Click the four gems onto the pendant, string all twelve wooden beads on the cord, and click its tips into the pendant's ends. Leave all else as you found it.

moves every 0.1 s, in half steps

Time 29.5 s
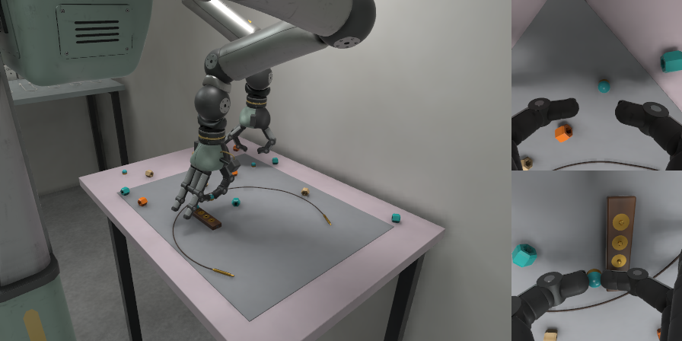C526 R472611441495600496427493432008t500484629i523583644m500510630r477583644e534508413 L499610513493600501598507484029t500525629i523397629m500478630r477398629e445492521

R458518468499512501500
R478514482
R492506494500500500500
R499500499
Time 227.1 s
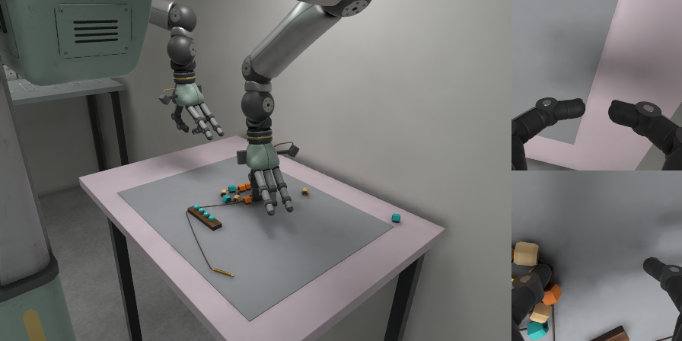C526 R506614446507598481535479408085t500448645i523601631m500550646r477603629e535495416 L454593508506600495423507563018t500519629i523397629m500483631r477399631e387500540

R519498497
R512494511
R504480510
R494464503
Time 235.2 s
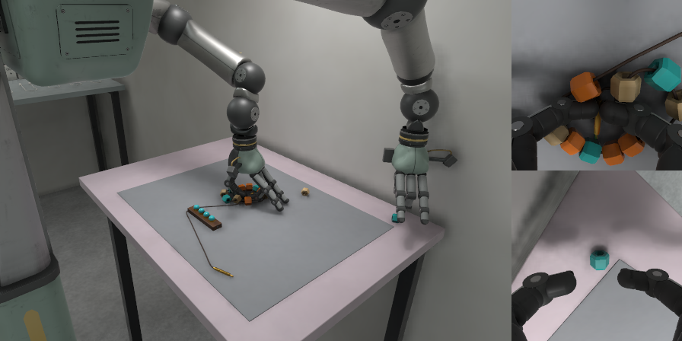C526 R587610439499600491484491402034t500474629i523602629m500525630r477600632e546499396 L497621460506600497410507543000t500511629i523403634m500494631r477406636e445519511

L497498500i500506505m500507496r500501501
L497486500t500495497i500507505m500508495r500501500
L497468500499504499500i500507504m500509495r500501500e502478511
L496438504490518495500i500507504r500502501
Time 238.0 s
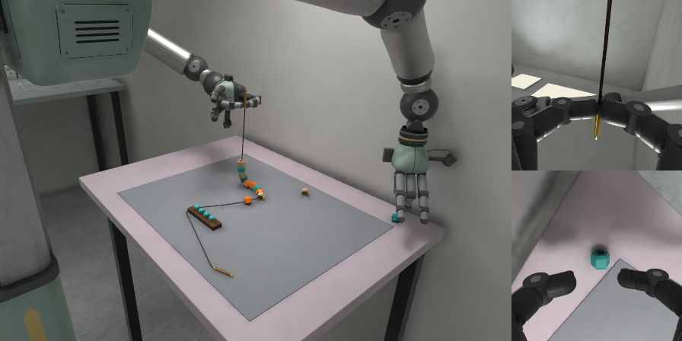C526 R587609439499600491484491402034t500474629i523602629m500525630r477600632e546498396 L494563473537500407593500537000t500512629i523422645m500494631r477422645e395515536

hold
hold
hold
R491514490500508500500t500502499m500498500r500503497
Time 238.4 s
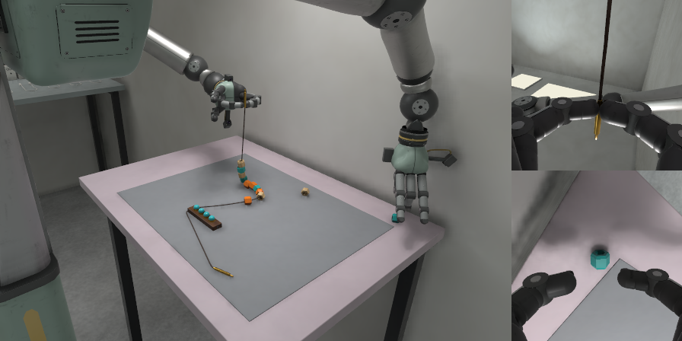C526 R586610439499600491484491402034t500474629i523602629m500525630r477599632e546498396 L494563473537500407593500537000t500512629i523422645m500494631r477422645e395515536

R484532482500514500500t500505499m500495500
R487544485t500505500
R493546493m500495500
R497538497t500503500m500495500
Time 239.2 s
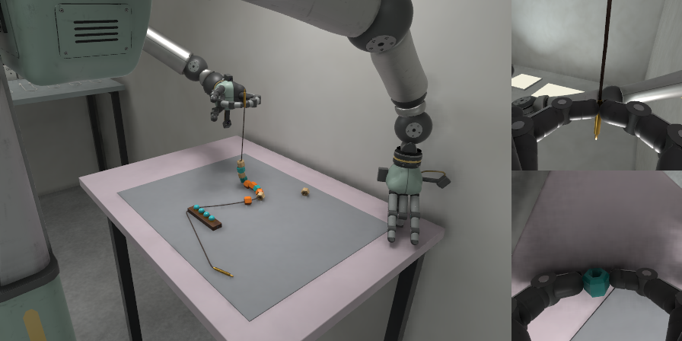C526 R585621437498600492478492403020t500480628i523602629m500517631r477599633e543507397 L494563473537500407593500537000t500512629i523422645m500494631r477422645e395515536

Rt500501499i500494505m500493496r500499500
Rt500502500m500492496r500496503
Rt500502500i500494505r500494505
Rt500504500i500494505m500493497r500494505
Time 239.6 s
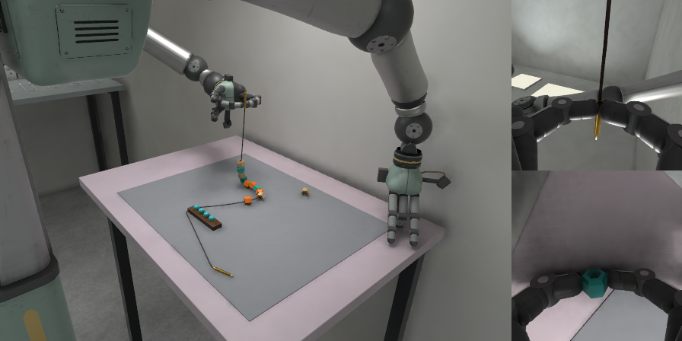C526 R585622437498600492478492403018t500480627i523596635m500515630r477596635e543507397 L494563473537500407593500537000t500512629i523422645m500494631r477422645e395515536

R496500496i500493505r500493505
R496486496i500493505m500493497
R493466495r500495503
R477430504503502503500t500504499i500495503m500493497r500495503
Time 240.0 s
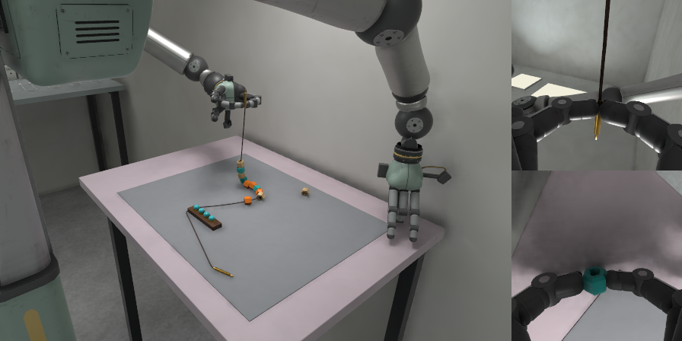C526 R584617437498600492478491403016t500481628i523589640m500514629r477588640e544505396 L494563473537500407593500537000t500512629i523422645m500494631r477422645e395515536

R455400513507504510500
R432400523513506521500t500505499r500495503
R413412529520508531500i500497501
R408422532523510541500
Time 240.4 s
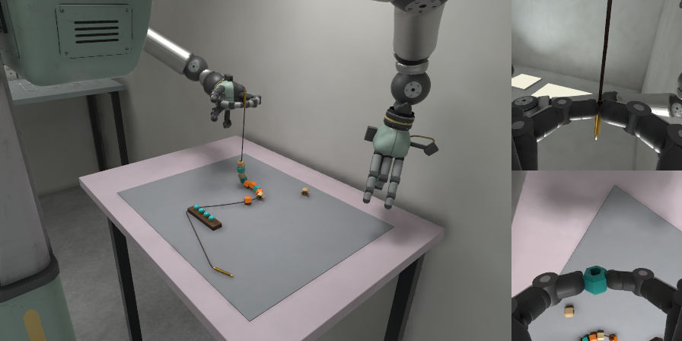C526 R568597443481598503474499403015t500482628i523584642m500514630r477583643e550492383 L494563473537500407593500537000t500512629i523422645m500494631r477422645e395515536

R406424533527512548500i500497502m500492497
R406426533528514555500i500495502
R406428533531514561500
R405428535532514563500t500503498i500498501
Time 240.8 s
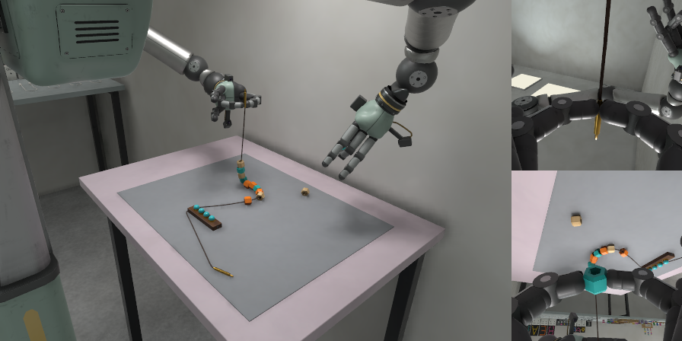C526 R548581451446580526464506407015t500482628i523579645m500514630r477583643e552493371 L494563473537500407593500537000t500512629i523422645m500494631r477422645e395515536

R405428535529514562500t500503499i500498501m500493497
R405428535528512564500t500502499m500494497
R402430534528510564500i500499500m500495497
R400430536528508561500i500502499r500501499
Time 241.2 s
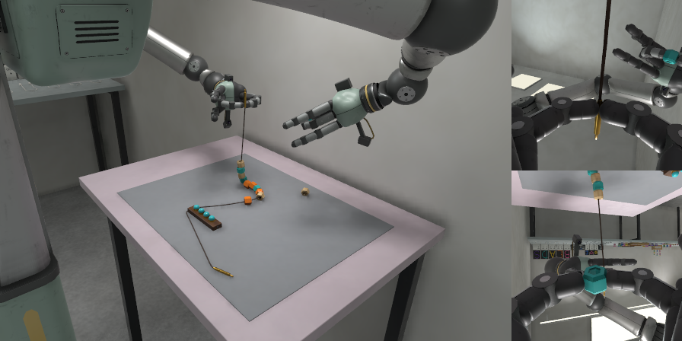C526 R527565459421542544454505411015t500481628i523578645m500514630r477583643e550503362 L494563473537500407593500537000t500512629i523422645m500494631r477422645e395515536

R403430536524506557500t500502499i500504498m500496498r500502498
R402428537523506552500i500505498
R400432539519504545500m500495498r500499500
R400446541512502532500t500503499i500501500m500495497r500498501
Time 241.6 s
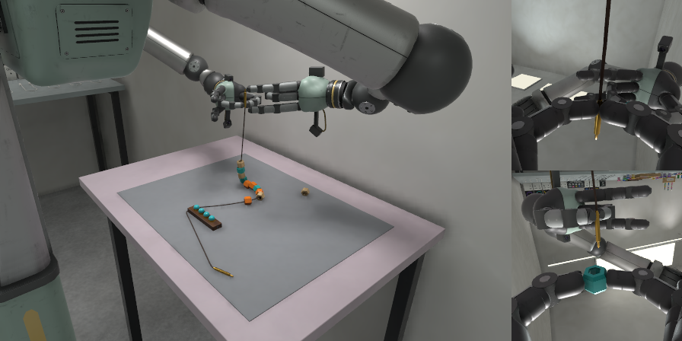C526 R506549467413507549450501413016t500481628i523583643m500514631r477583642e545519357 L494563473537500407593500537000t500512629i523422645m500494631r477422645e395515536

R407464543507502520500t500504499i500498501m500493497r500497502
R421482538i500498500r500497502
R437494532i500499500r500497501
R467498517t500503499i500499500m500494497
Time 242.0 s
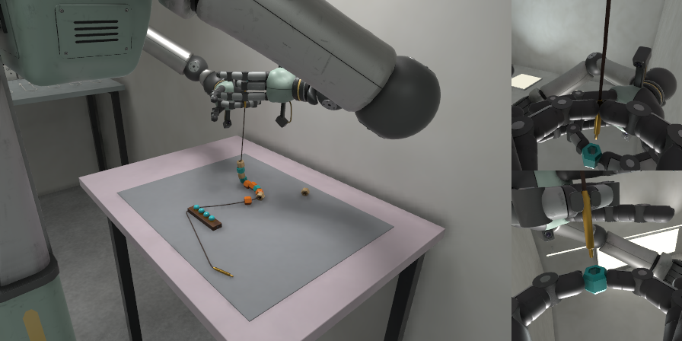C526 R490546475413500550450500413015t500481629i523581644m500514631r477580644e540528360 L494563473537500407593500537000t500512629i523422645m500494631r477422645e395515536

Ri500501500m500495497r500501500
Rt500502499i500502499m500495498r500504498
Ri500504498m500496498r500505497
Ri500505497r500506497
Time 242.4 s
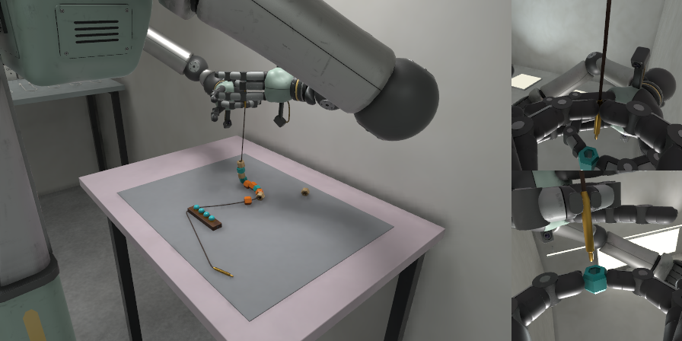C526 R490546475414500550450500414016t500481629i523583642m500514631r477583642e540529360 L494563473537500407593500537000t500512629i523422645m500494631r477422645e395515536

Ri500506497r500506497
R502500496t500502500i500505497r500505497
R509502492i500504498r500503498
R512506492i500503498
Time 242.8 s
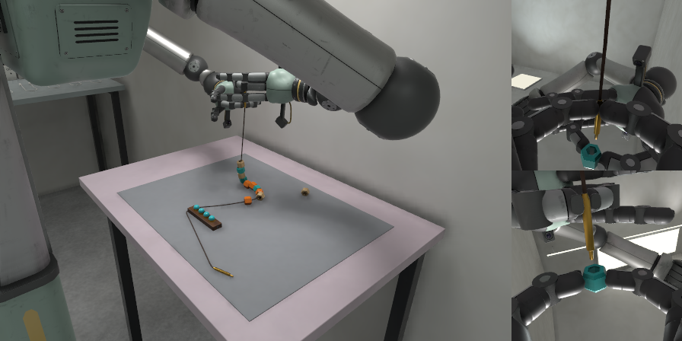C526 R492546475414500550450500414016t500481629i523590639m500514631r477589639e540529360 L494563473537500407593500537000t500512629i523422645m500494631r477422645e395515536

R506510495
R500516497t500502499m500497499r500502499
R497524497i500502499r500502498
R497526497i500502498r500503498
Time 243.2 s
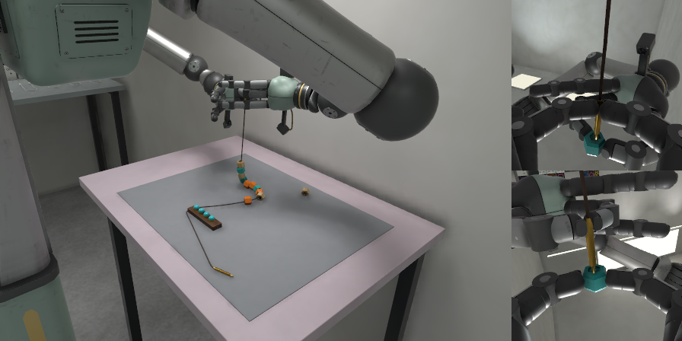C526 R492551474414500550450500414016t500481629i523592638m500514631r477591638e540529360 L494563473537500407593500537000t500512629i523422645m500494631r477422645e395515536

R499520499i500502498m500498499
R499512499t500501499i500503498r500503498
R499504499
Rt500502499m500497499
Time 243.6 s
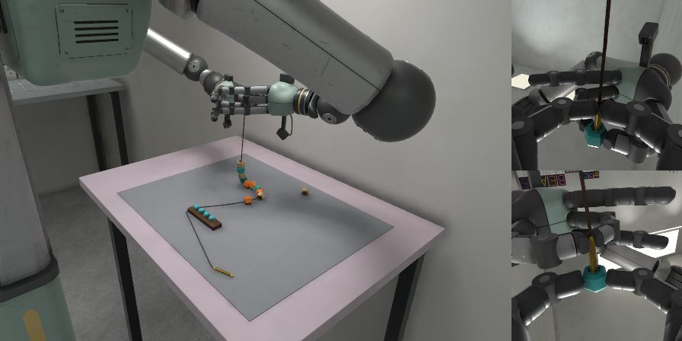C526 R492553474414500550450500414016t500481629i523595635m500514631r477594636e539530361 L494563473537500407593500537000t500512629i523422645m500494631r477422645e395515536

Rt500503499i500499501m500496498r500499500
Ri500497502r500497502
R499500499t500501499i500499501m500498499r500499501
R499502499t500499500i500501499m500500501r500501499
Rm500501500r500502499
R497500497t500499500m500501500
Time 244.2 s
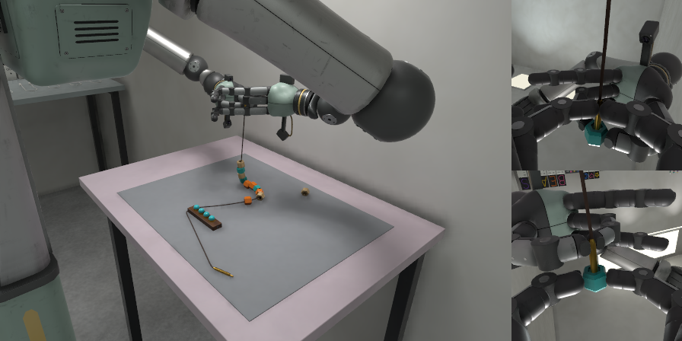C526 R492554474414500550450500414017t500480629i523594636m500515631r477594636e539530361 L494563473537500407593500537000t500512629i523422645m500494631r477422645e395515536

Rt500498500m500501499
Rm500502500
Rt500496500m500504500
Rt500497500i500502498m500504500r500502498
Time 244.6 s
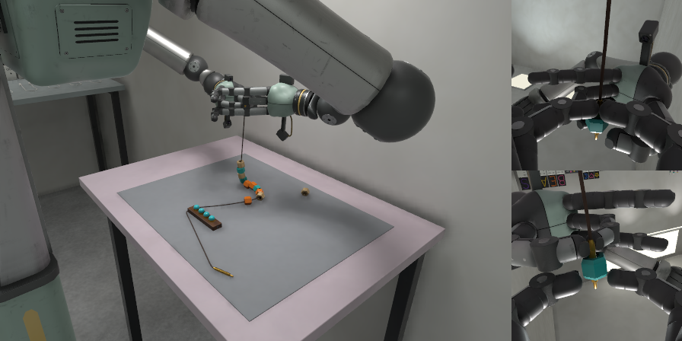C526 R492554474414500550450500414021t500478629i523595635m500517631r477595636e539530361 L494563473537500407593500537000t500512629i523422645m500494631r477422645e395515536

Rt500499500i500505496r500505496
Rt500501500i500506495r500506495
Ri500505496r500505496
R500496497t500505500i500504497m500496500r500504497
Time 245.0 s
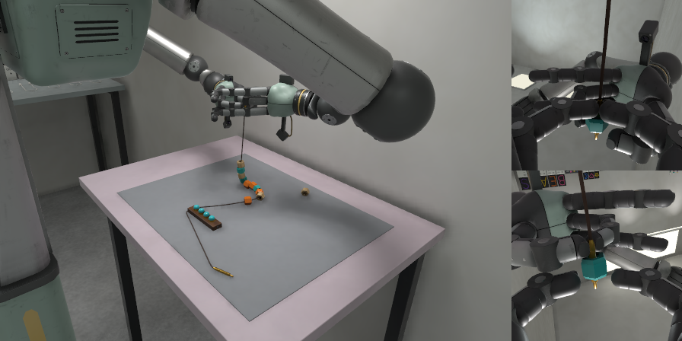C526 R492554474414500550450500414025t500478629i523600631m500520631r477600631e539530361 L494563473537500407593500537000t500512629i523422645m500494631r477422645e395515536

R500492497t500506500m500495500
R500490497m500495500
Rm500495500
Rt500503500m500495500
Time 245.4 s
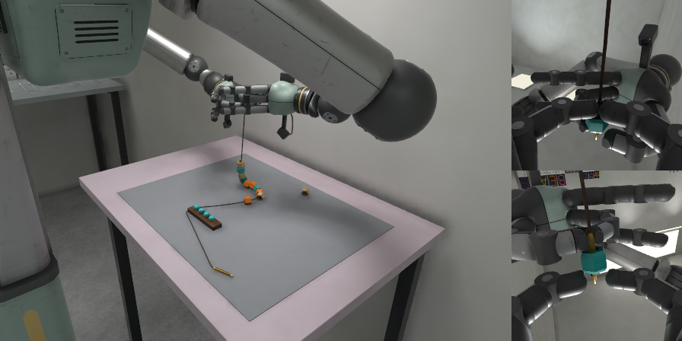C526 R492553474414500550450500414014t500483629i523603629m500514631r477603629e540529361 L494563473537500407593500537000t500512629i523422645m500494631r477422645e395515536

Rt500503500m500495500
Rt500504500m500495500
Rt500504500m500495500
Rt500504500m500494500
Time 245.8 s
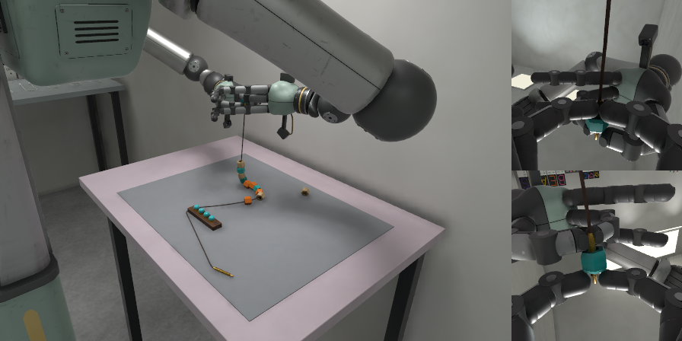C526 R492553474414500550450500414005t500486629i523603629m500509631r477603629e540529361 L494563473537500407593500537000t500512629i523422645m500494631r477422645e395515536

Rt500504500
Rt500505499
Rt500501499m500498498
Rt500502498i500498502m500495496r500498502
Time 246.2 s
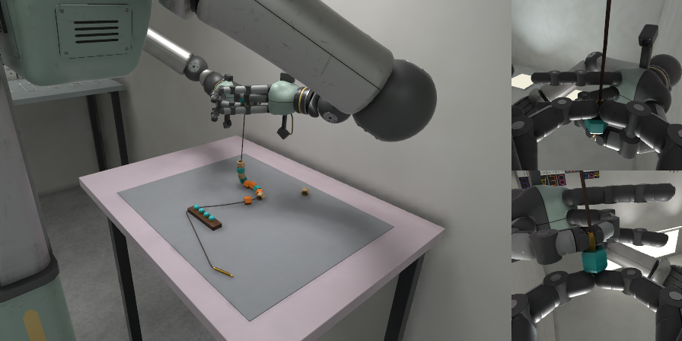C526 R492553474414500550450500414000t500489630i523603629m500506632r477603629e540529361 L494563473537500407593500537000t500512629i523422645m500494631r477422645e395515536

R499498499i500495504m500494496r500495504 L499496499t500497498m500505497
R499496499t500503498i500494505m500493497r500494505 L499494499t500499500m500501500
R499494499t500504498i500494505m500493496r500494505 Lt500501500m500499500
Rt500504497i500494505m500492495r500494505
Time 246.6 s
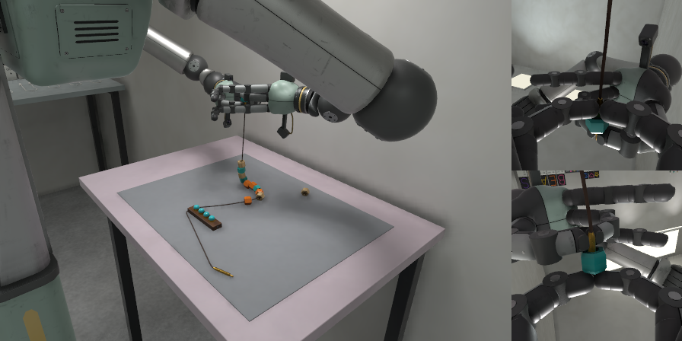C526 R492552474414500550450500414000t500489629i523597634m500504631r477597634e540529361 L494562473537500407593500537000t500512629i523422645m500494631r477422645e395515536

Ri500494505m500494496r500494505 L497496497t500502500m500498500
Rt500502499m500496498 Lt500502500m500498500
Ri500499501r500499500 L499498499t500505500m500495500
Ri500501499r500501499 Lt500508500i500488494m500490500r500488494
